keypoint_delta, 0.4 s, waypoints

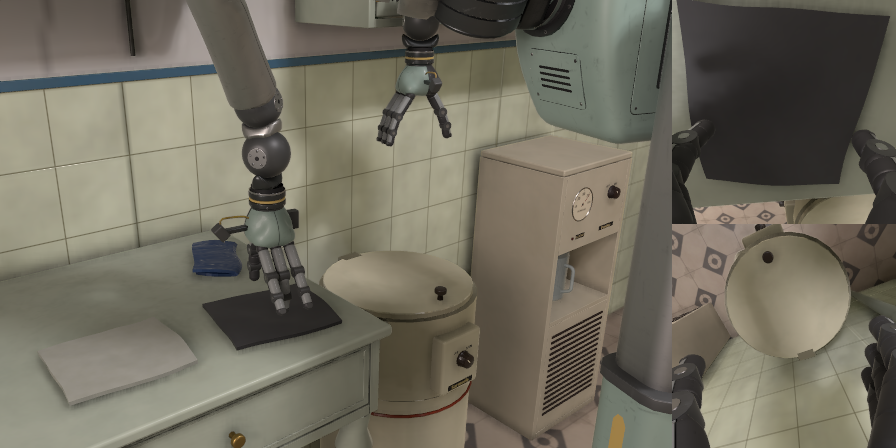R 174 312 1420, 0 100 0, -93 0 -37, 126, tips 0 -75 145, 23 74 147, 0 74 147, -23 74 147. L -113 491 1028, -2 100 1, -48 -1 88, 112, tips 0 66 145, 23 -103 129, 0 -64 147, -23 -103 129. Camera 1393, 0 34 94, 100 0 0

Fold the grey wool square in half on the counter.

R500500500499500500499500500 L502520496498500506502500497t500500500i500501501m500500500r500500500
